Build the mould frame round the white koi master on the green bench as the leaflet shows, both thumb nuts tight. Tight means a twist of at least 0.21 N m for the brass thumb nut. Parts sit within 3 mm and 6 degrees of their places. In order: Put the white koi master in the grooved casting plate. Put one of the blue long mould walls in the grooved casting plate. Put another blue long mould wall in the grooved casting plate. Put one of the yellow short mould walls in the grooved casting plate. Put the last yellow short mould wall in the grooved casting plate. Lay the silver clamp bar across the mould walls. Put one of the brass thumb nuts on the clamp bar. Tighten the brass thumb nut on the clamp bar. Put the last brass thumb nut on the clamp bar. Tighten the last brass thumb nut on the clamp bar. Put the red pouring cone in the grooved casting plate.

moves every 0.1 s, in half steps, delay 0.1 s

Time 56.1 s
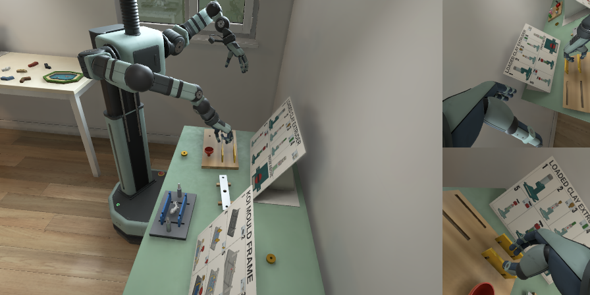C537 R516673491500600500600500500021t513523604i520556606m505556605r491534556e442589456 L529615559500600500419500559081t513510603i518411604m503411605r489410602e498568637

R496500496
hold
hold
hold
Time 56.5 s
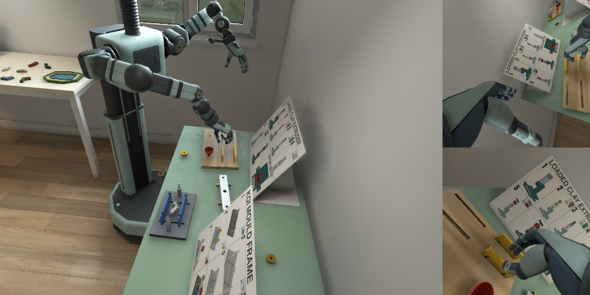C537 R516673490500600500600500500021t513523604i520556606m505556605r491534556e442589455 L529615559500600500419500559081t513510603i518411604m503411605r489410602e498568637

R497512503
R496528504
R496534501500498500500
R497530500
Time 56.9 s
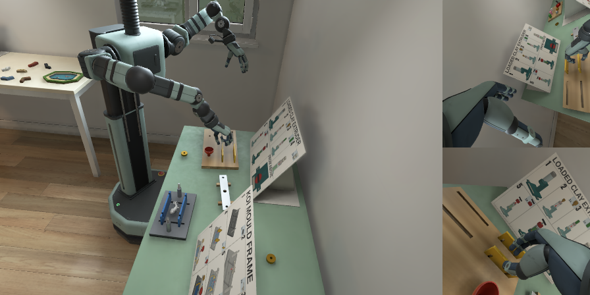C537 R516678491499600500600501501021t513523604i520556606m505556605r491534556e443592456 L529615559500600500419500559081t513510603i518411604m503411605r489410602e498568637

R497526500
R497522500
R497512500
hold
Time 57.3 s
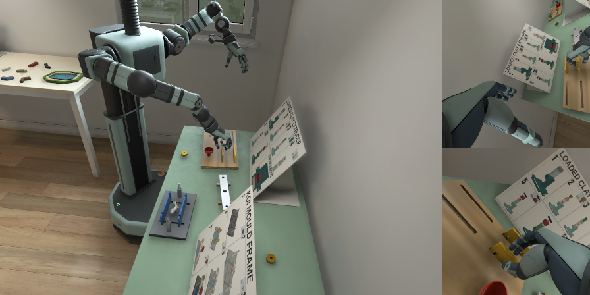C537 R516683491499600500600501501021t513523604i520556606m505556605r491534556e443595456 L529615559500600500419500559081t513510603i518411604m503411605r489410602e498568637

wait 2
Rt499501501i499498500m499498500
Rt499502501
hold
Rt500504500i499498500m499498500
Rt501505500
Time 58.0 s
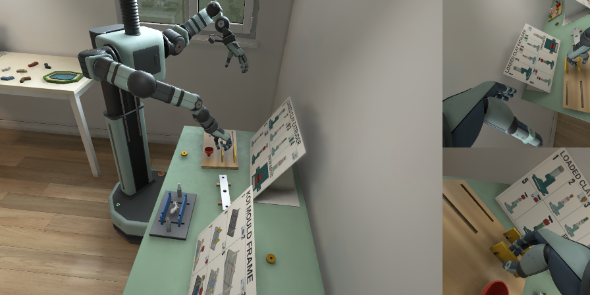C537 R516683491500600500600500501018t512524605i519555606m504554605r491534556e443595456 L529615559500600500419500559081t513510603i518411604m503411605r489410602e498568637

Rt501505499i500498500m499498500
Rt501505499i500498500m500498500
Rt501505499i500498500m500498500
Rt501504500i500498500m500497500
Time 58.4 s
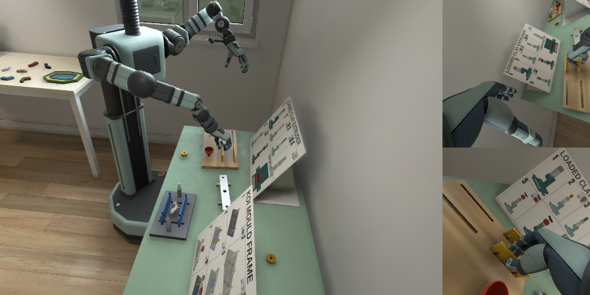C537 R516683491500600500600500501009t513530604i518552606m503552605r491534556e443595456 L529615559500600500419500559081t513510603i518411604m503411605r489410602e498568637

Rt501504500i500497500
Rt501504499i500497499m500497499
Rt501504499i500496499m500496499
Rt500506498m500496498
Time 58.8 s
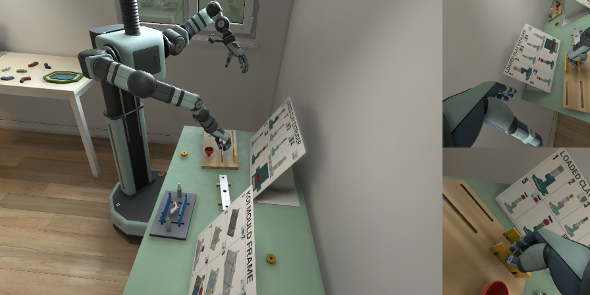C537 R516683491500600500600500501004t514533604i518550605m503550605r491534556e443595456 L529615559500600500419500559081t513510603i518411604m503411605r489410602e498568637

R497494500t500507498i499496499m500496498
R497488500t499507498e497500497
R497482500t499507498
R496480496500502500500t499508498
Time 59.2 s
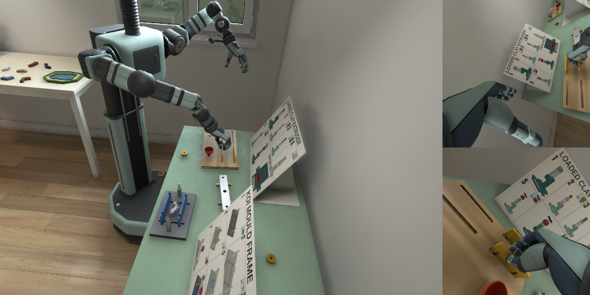C537 R516681491500600500600500501002t513534604i518549605m503549604r491534556e443594456 L529615559500600500419500559081t513510603i518411604m503411605r489410602e498568637

R489478483500510500500
R480478467500522500500
R471476448500534500500
R463474431500544500500
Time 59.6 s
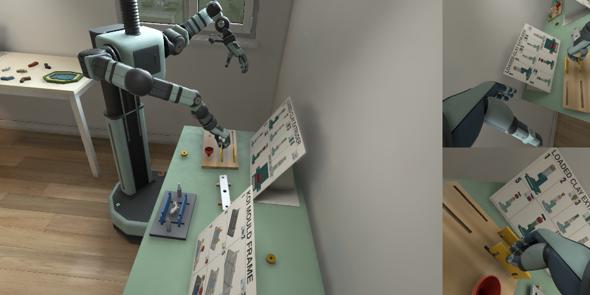C537 R513677486500600500600500491002t513534605i518549606m503549604r491534556e440591453 L529615559500600500419500559081t513510603i518411604m503411605r489410602e498568637

R455472416500552500500
R451468409500558500500e466484472
R449466405500562500500
R449466405500562500500
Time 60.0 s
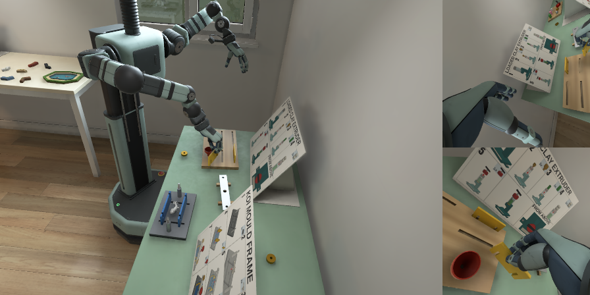C537 R504671469500600500589500454002t513535605i518549606m503549604r491534556e433587447 L529615559500600500419500559081t513510603i518411604m503411605r489410602e498568637

R449466405500562500500
R449466405499562501500
R449468405499562501500e487470498
R449468405500562500500e491452508
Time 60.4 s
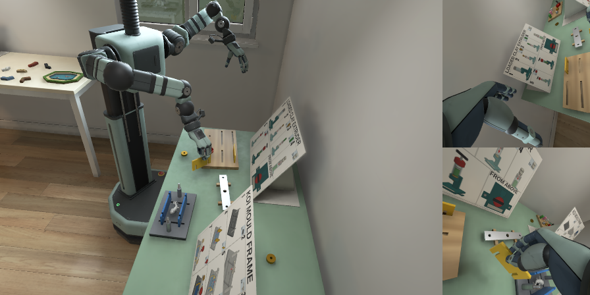C537 R494664449500600500560500420002t513535605i518549606m503549604r491534556e428581445 L529615559500600500419500559081t513510603i518411604m503411605r489410602e498568637

R448466403500562500500e495444515
R449466405501562501500e501448521
R451476406500560503500e505462520
R453490412499558501500e511482517
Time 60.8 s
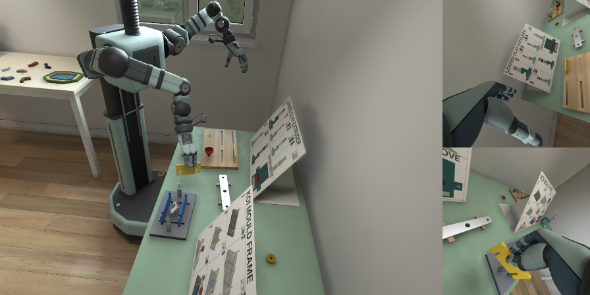C537 R484658429500600501519501402002t513535605i518549606m503549604r491534556e427571448 L529615559500600500419500559081t513510603i518411604m503411605r489410602e498568637

R461518432499544501500e519506512
R476542457499528501500
R487548480499514501500
R493540493
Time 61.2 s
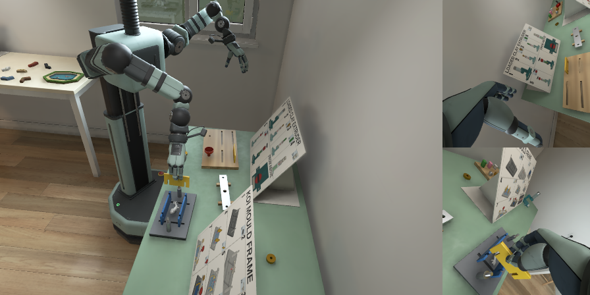C537 R477662416499600500490500400002t513535605i518549606m503549604r491534556e431574449 L529615559500600500419500559081t513510603i518411604m503411605r489410602e498568637

R497522500
hold
hold
hold
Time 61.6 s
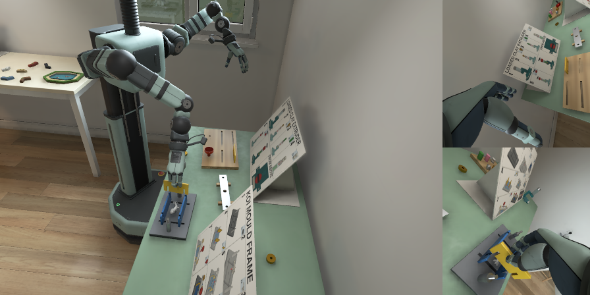C537 R477667416499600499489499401002t513535605i518549606m503549604r491534556e432576449 L529615559500600500419500559081t513510603i518411604m503411605r489410602e498568637

hold
R497502500500496497500
R497502497503494494500
R499504496504494493500
R499506496504494496500
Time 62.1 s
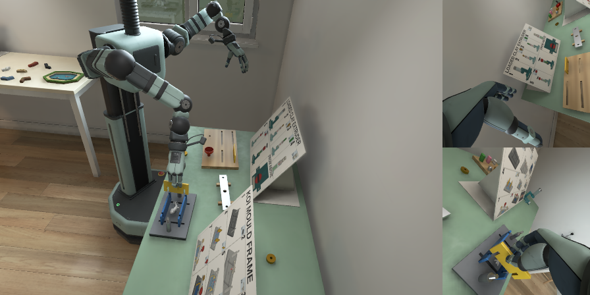C537 R477667416501600501492501400002t513535605i518549606m503549604r491534556e430576448 L529615559500600500419500559081t513510603i518411604m503411605r489410602e498568637

R499504499503496497500
hold
hold
hold
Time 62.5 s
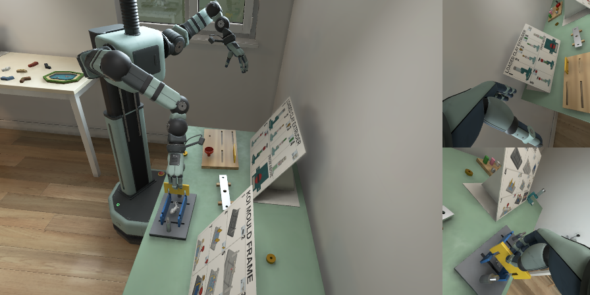C537 R477668415503600502495503400002t513535605i518549606m503549604r491534556e429576447 L529615559500600500419500559081t513510603i518411604m503411605r489410602e498568637

hold
R497502500
R497504500
R497506500
R497506500
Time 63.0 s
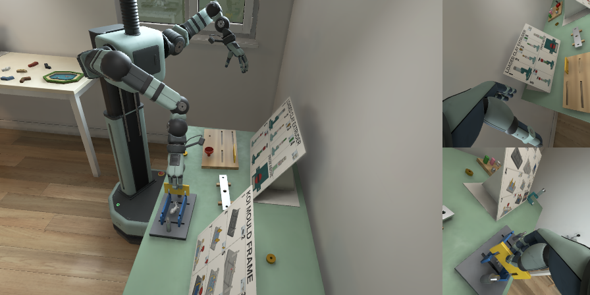C537 R477669415503600502494503400002t513535605i518549606m503549604r491534556e429577447 L529615559500600500419500559081t513510603i518411604m503411605r489410602e498568637

R497508500
R496510501
R497516500
R497520500
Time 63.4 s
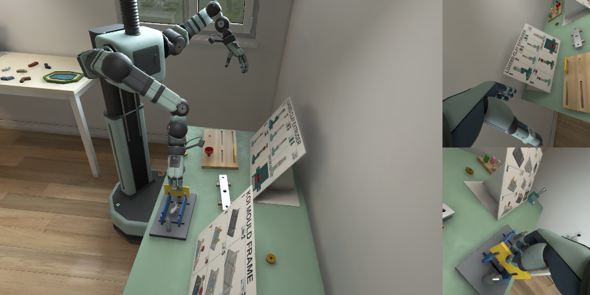C537 R477671415503600502494503400002t513535605i518549606m503549604r491534556e429578447 L529615559500600500419500559081t513510603i518411604m503411605r489410602e498568637

R497520500
R497516500
R497512500501500499500
R499508501
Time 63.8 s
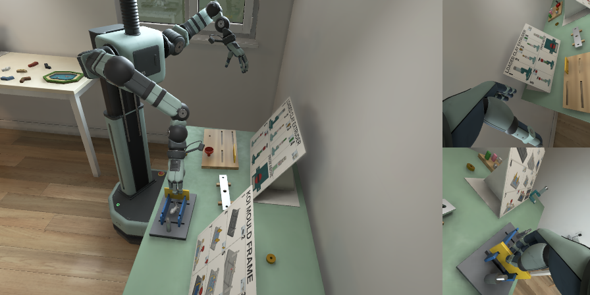C537 R477675415503600503495503400002t513535605i518549606m503549604r491534556e430581446 L529615559500600500419500559081t513510603i518411604m503411605r489410602e498568637

R497506500
R496508501
R496512501
R499516501
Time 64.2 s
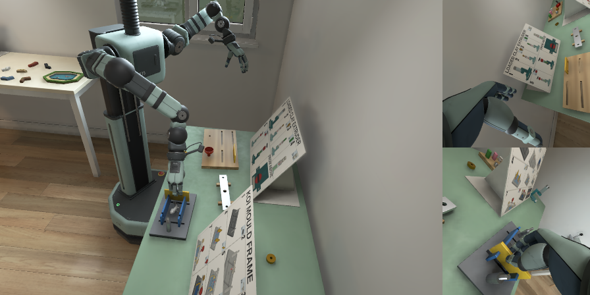C537 R477677415503600503494503400002t513535605i518549606m503549604r491534556e431582446 L529615559500600500419500559081t513510603i518411604m503411605r489410602e498568637

R500514500
R497512500
R497510500
R497508500
